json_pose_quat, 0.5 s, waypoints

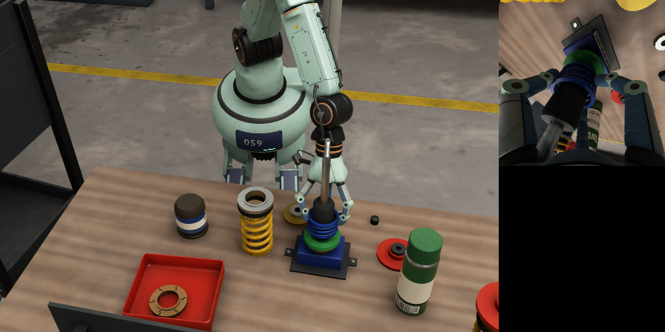R 471 189 141, 35 -3 -94, -33 93 -15, 64, tips 0 -46 146, 26 15 144, -38 24 147. Base. Camera 1410 129 1097, -75 -9 -65, -8 100 -4
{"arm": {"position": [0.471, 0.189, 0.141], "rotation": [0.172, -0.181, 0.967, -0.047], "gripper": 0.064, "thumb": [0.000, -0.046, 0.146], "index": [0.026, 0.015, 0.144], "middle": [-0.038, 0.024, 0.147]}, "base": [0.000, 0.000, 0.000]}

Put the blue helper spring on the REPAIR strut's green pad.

{"arm": {"position": [0.472, 0.189, 0.130], "rotation": [0.162, -0.181, 0.969, -0.043], "gripper": 0.049, "thumb": [0.000, -0.035, 0.145], "index": [0.025, 0.015, 0.144], "middle": [-0.029, 0.010, 0.144]}}
